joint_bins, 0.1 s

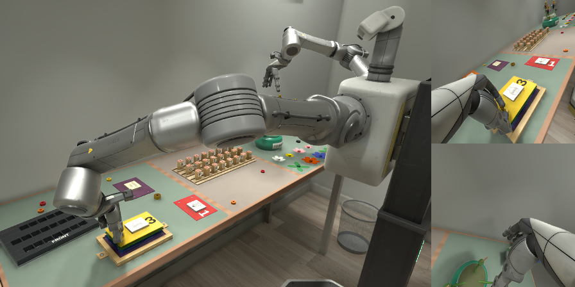R joints 86 77 -60 107 -109 94 -105, 602 -304 318, 0 0 -100, 87 -49 0, 104, tips 9 -10 133, 25 112 135, 7 113 135, -11 113 131. L joints 9 105 -41 81 158 -55 -70, 403 665 67, -13 -21 -97, -86 51 0, 2, tips 18 -37 122, 19 -64 124, 7 -48 73, -11 -45 65. Torso joints 676. Base. Camera -181 966 569, 62 -69 -36, -73 -68 5

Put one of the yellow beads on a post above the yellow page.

128 128 128 128 128 128 128 255 128 128 128 128 128 128 128 128 128 128 128 128 128 126 128 128 127 129 128 0 128 128 128 128 128 128 128 128 128 128 128 128 128 128 128 128
